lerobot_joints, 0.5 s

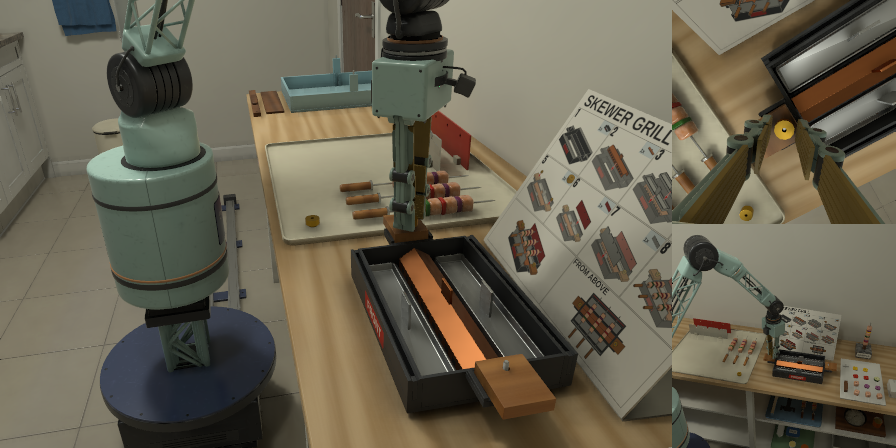R joints 52 29 110 0 41 -13, 457 -553 103, 0 0 -100, -65 -76 0, 35. Torso joints 16. Base. Camera 189 -1305 482, 17 88 -45, 98 -21 -3
{"j1.pos": 52.5, "j2.pos": 29.4, "j3.pos": 109.9, "j4.pos": 0.3, "j5.pos": 40.7, "j6.pos": -12.5, "grip.pos": 20, "t1.pos": 16.2, "forward.pos": 0.0, "left.pos": 0.0, "turn_left.pos": 0.0}

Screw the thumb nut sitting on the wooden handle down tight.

{"j1.pos": 52.5, "j2.pos": 29.4, "j3.pos": 109.9, "j4.pos": 0.3, "j5.pos": 40.7, "j6.pos": -12.1, "grip.pos": 0, "t1.pos": 16.2, "forward.pos": 0.0, "left.pos": -0.1, "turn_left.pos": 0.0}
